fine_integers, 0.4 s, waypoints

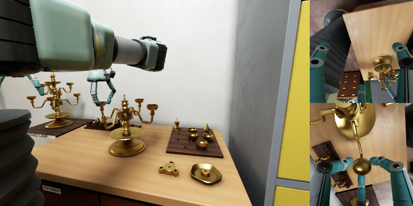R 507 -175 1094, -2 -3 -100, -41 91 -2, 42, tips 0 -28 146, 25 15 146, -25 14 146. L 429 74 1153, -14 -28 -95, 99 4 -15, 142, tips 0 82 147, 71 -41 147, -71 -41 147. Base. Camera -133 -394 1198, 98 -2 -18, -3 -100 -2
50677,-17512,109394,6579,-30503,391,4155,0,-2820,14577,2534,1485,14583,-2494,1432,14577,42939,7398,115292,20617,22013,-4575,14210,0,8200,14657,7110,-4104,14653,-7109,-4104,14653,0,0,0

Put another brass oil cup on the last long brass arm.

50546,-18007,111507,6495,-30542,330,5188,0,-3362,14575,2959,1695,14685,-3014,1746,14680,42953,7394,115287,20620,21986,-4585,14210,0,8202,14656,7110,-4104,14652,-7110,-4105,14652,-9,-16,-1
